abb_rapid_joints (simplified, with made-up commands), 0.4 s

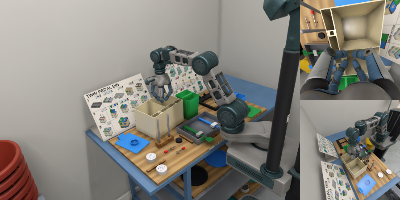R joints -44 36 27 71 -3 82 56, 613 185 213, -1 1 -100, 71 -70 -1, 23, tips 0 -21 157, 20 0 157, 0 21 157, -20 0 157. Torso joints 575. Base. Camera -431 1003 926, 72 -50 -48, -61 -79 -10
MoveAbsJ [-44.2,35.9,27.4,71.3,-3.2,81.7,56.1], v10, fine, tool0;
g_MoveTo 22.9;
Set_thumb [0.0,-21.0,157.4];
Set_index [20.2,0.0,157.5];
Set_middle [0.0,20.9,157.2];
Set_ring [-20.3,0.0,157.2];
Set_torso [574.7];
Set_base [0.0,0.0,0.0];

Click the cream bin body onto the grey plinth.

MoveAbsJ [-44.0,33.3,31.7,67.4,-0.5,80.5,48.9], v80, fine, tool0;
Set_thumb [0.0,-21.2,157.5];
Set_index [20.6,0.0,157.6];
Set_middle [0.0,20.3,157.4];
Set_ring [-20.7,0.0,157.3];
